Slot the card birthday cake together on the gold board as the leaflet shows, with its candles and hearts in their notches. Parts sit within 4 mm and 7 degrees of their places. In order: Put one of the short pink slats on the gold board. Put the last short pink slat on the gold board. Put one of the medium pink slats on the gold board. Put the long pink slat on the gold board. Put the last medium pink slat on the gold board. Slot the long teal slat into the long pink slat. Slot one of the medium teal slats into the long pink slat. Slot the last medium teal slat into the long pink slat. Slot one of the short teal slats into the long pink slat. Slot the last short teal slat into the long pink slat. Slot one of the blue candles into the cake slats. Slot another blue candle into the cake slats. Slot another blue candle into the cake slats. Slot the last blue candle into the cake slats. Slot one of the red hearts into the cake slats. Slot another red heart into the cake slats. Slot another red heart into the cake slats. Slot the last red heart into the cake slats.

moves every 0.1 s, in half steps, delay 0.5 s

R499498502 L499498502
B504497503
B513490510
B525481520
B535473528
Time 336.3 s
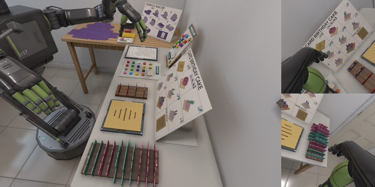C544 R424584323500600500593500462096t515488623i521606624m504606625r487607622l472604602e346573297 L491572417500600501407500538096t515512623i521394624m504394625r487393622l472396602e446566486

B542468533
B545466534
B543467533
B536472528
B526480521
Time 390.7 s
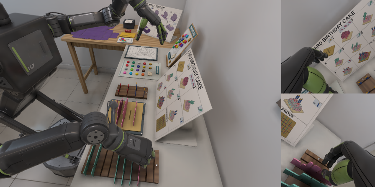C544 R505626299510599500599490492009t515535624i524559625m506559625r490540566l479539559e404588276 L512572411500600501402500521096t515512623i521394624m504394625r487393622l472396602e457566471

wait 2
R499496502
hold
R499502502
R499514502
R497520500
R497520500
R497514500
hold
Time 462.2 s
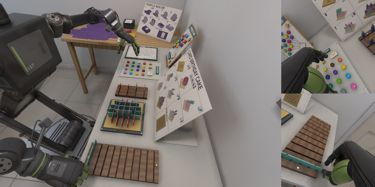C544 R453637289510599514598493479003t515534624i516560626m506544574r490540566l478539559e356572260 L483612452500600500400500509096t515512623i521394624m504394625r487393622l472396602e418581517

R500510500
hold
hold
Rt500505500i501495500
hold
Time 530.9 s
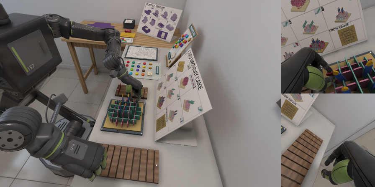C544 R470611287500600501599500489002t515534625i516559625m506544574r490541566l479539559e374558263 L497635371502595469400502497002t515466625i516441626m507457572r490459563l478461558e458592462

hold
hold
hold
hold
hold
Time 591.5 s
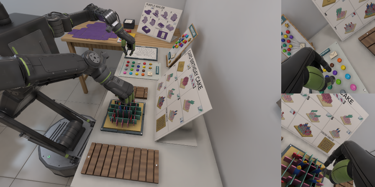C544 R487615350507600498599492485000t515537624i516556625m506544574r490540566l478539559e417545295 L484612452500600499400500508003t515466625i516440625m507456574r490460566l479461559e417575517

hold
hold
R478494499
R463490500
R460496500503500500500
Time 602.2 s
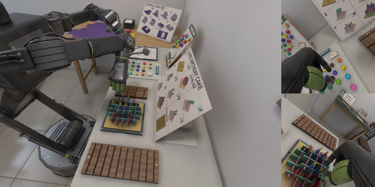C544 R483614365499600490485490402002t515534624i516559625m506544574r490540566l478539559e436557341 L484612452500600499400500508003t515466625i516440625m507456574r490460566l479461559e418575517

R498510499
R495504496
R496500495
R498498493
R498498493
R496498492
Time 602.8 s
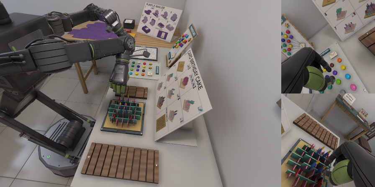C544 R483617365499600490485490402002t515534624i516559625m506544574r490540566l478539559e436558341 L484612452500600499400500508003t515466625i516440625m507456574r490460566l479461559e418575517

R498498493
hold
R497498498
hold
hold
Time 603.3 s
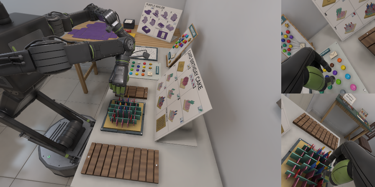C544 R483618364499600490485490402002t515534624i516559625m506544574r490540566l478539559e436559341 L484612452500600499400500508003t515466625i516440625m507456574r490460566l479461559e417575517

hold
R498496499
R498494499
R497490498
R497488498
R497484498
R498482499
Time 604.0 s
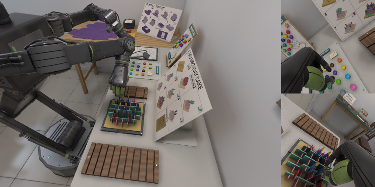C544 R483618363499600490485490402002t515534624i516559625m506544574r490540566l478539559e436558340 L484612452500600499400500508003t515466625i516440625m507456574r490460566l479461559e417575517

R498480499
hold
hold
R497498498
hold
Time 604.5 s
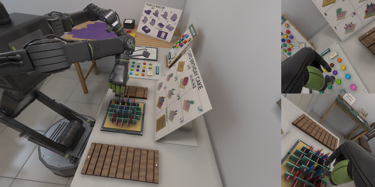C544 R483616363499600490485491402002t515534624i516559625m506544574r490540566l478539559e436557340 L484612452500600499400500508003t515466625i516440625m507456574r490460566l479461559e417575517

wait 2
R495478496502494501500t500487500i499513500
R492460491502488501500t500485500i499515500
R487456483500478500500
R484464478503468500500
R482474477503464500500e480456456
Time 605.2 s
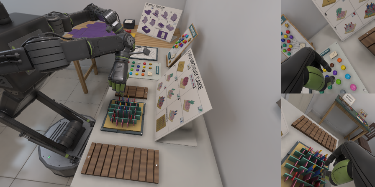C544 R483613363499600490485490402002t515534624i516559625m506544574r490540566l478539559e435556340 L484612452500600499400500508003t515466625i516440625m507456574r490460566l479461559e418575517

R484480478502464501500e474448464
R484484478502464501500e476456462
R482486477502464501500
R481490476502464501500
R482488477502464501500
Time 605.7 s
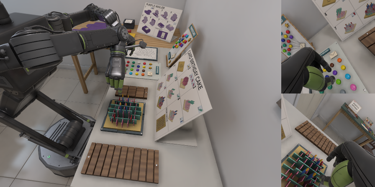C544 R481605360500600492501492400024t514520624i515574625m507544574r490540566l478539559e433549332 L484612452500600499400500508003t515466625i516440625m507456574r490460566l479461559e417575517

R482488477502464501500
R482488477502464501500
R482488477503464500500
R482486477503464500500
R483486475502464501500
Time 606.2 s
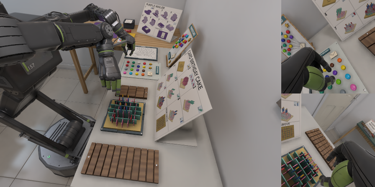C544 R476602355501600493535493407025t514519624i515574625m507544574r490540566l478539559e426539320 L484612452500600499400500508003t515466625i516440625m507456574r490460566l479461559e417575517

R483488475502464501500
R482488477502464501500e467514441
R482488474502464501500
R482488474502464501500
R482488477502464501500
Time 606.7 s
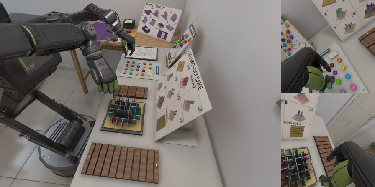C544 R472599349502600496565495424025t514519624i515574625m507544574r490540566l478539559e418536305 L484612452500600499400500508003t515466625i516440625m507456574r490460566l479461559e417575517

R482488477502464501500
R483488475502464501500
R483488475502466501500
R484490478502470501500
R487492483502476501500
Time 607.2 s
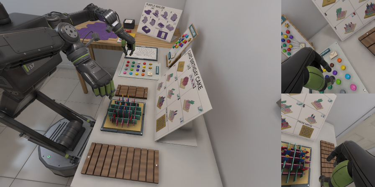C544 R468597343501600498587498451025t514519624i515574625m507544574r490540566l478539559e408539289 L484612452500600499400500508003t515466625i516440625m507456574r490460566l479461559e417575517

R491496488500484500500
hold
R497498498
hold
hold
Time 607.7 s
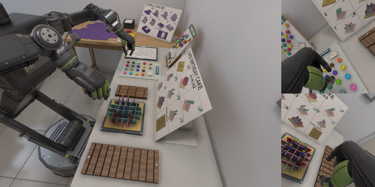C544 R463594337500600500598500482025t514519624i515574625m507544574r490540566l478539559e397544277 L484612452500600499400500508003t515466625i516440625m507456574r490460566l479461559e417575517

hold
hold
hold
hold
hold
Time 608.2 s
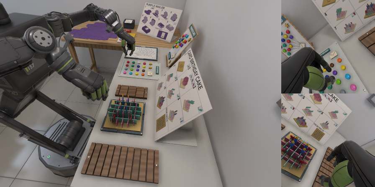C544 R462594336500600500599500489025t514519624i515574625m507544574r490540566l478539559e394545275 L484612452500600499400500508003t515466625i516440625m507456574r490460566l479461559e417575517

hold
hold
hold
hold
hold
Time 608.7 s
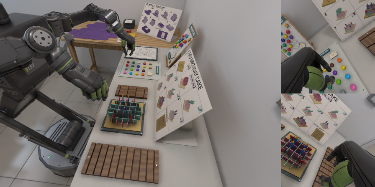C544 R462594336500600500599500489025t514519624i515574625m507544574r490540566l478539559e394545275 L484612452500600499400500508003t515466625i516440625m507456574r490460566l479461559e417575517

done
